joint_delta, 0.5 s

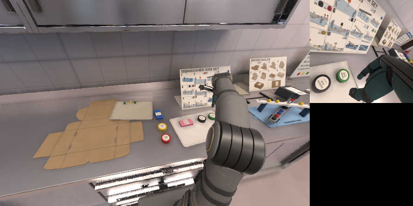R joints 35 10 2 86 -18 51 30, 455 -294 168, -1 0 -100, 56 -83 0, 14, tips 13 21 104, 13 57 105, 5 37 62. Torso joints 462. Base. Camera 24 142 564, 78 -16 -61, -20 -98 0

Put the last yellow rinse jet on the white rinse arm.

R501500500500501500499501t500500500i500500500m500500500 B506623501
